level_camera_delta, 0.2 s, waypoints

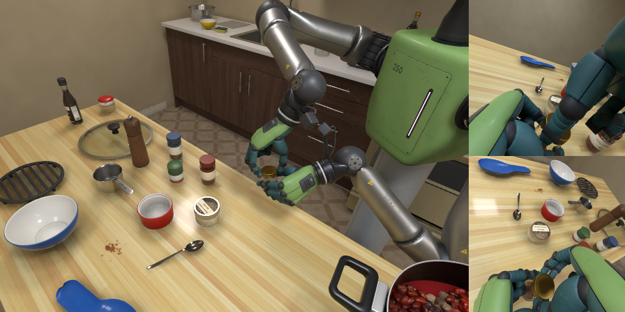R 101 445 520, 20 98 -6, -98 20 1, 37, tips 15 22 124, 24 74 126, 6 75 126, -10 40 66, -21 39 60. L 84 487 513, -72 50 47, 54 -1 84, 18, tips 18 -14 123, 17 -50 125, 6 -45 62, -10 -43 56, -22 -42 51. Camera 581, 1 61 79, 100 -2 0

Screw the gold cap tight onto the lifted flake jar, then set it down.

R500500500500500500497t500504500i500501500m500500500r499500500l500500500 L500500500500500500485t500464491i507531483m500500500r500500500l500500500
